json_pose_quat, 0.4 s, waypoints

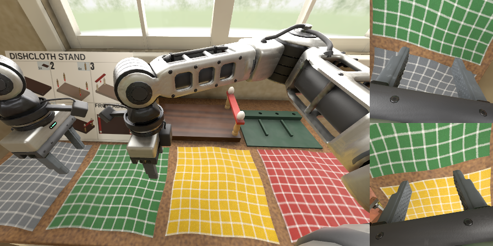R 335 -21 95, 0 -1 -100, 94 -35 0, 61. L 408 178 103, 0 -3 -100, -95 31 -1, 62. Base. Head -18 42. Camera 119 -26 406, 71 -23 -67, -31 -95 0
{"right": {"position": [0.335, -0.021, 0.095], "rotation": [0.003, 0.821, 0.571, -0.003], "gripper": 0.061}, "left": {"position": [0.408, 0.178, 0.103], "rotation": [0.007, 0.589, -0.808, 0.011], "gripper": 0.062}, "base": [0.000, 0.000, 0.000], "head": [-0.315, 0.734]}

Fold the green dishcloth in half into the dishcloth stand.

{"right": {"position": [0.339, 0.007, 0.036], "rotation": [0.002, 0.822, 0.570, -0.002]}, "left": {"position": [0.401, 0.164, 0.036], "rotation": [0.001, 0.567, -0.824, 0.000], "gripper": 0.058}}
